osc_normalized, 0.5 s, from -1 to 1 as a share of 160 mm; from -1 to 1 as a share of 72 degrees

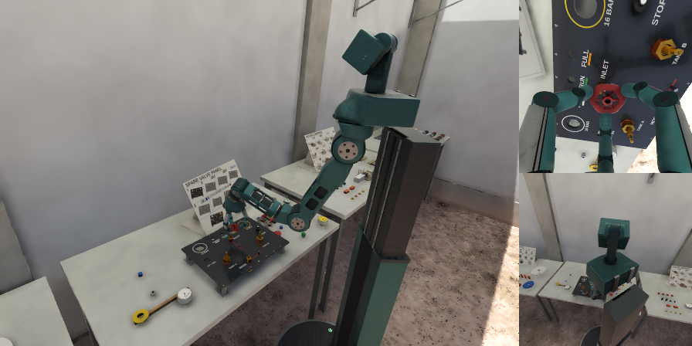R 474 -185 145, 0 -1 -100, -46 89 0, 47, tips 0 -29 152, 30 17 152, -28 16 152. Base. Camera 395 870 899, -2 -91 -42, -100 1 4

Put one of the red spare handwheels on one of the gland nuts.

[0.098, 0.698, 0.028, 0.000, -0.004, 0.186, 0.56, 0.000, 0.000, 0.000, 0.000, 0.000, 0.000, 0.006, 0.006, 0.000, 0.000, 0.000, 0.000]
